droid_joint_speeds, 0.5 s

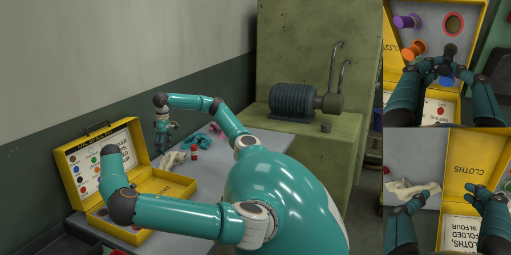R joints 122 91 -70 103 111 -105 -35, 463 -328 1043, 0 0 -100, 21 98 0, 67, tips 0 -43 146, 12 41 147, -12 41 147. L joints 129 48 -83 85 -71 82 133, 549 18 970, 4 -16 -99, 36 92 -13, 7, tips 0 12 145, 12 -14 146, -12 -9 147. Torso joints 383. Base. Camera 86 903 1643, 18 -91 -37, -98 -17 -6

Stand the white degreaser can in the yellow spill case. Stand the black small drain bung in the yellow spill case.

[0.00, 0.00, 0.00, 0.00, 0.00, 0.00, 0.00, 0.47, 0.000, 0.000, 0.000, 0.000, 0.000, 0.000, 0.000, 0.000, 0.000, -0.02, 0.02, -0.01, 0.05, -0.02, -0.04, 0.02, 1.00, 0.000, 0.000, 0.000, 0.000, 0.000, 0.000, 0.000, 0.000, 0.000, 0.000, 0.000, 0.000, 0.000]
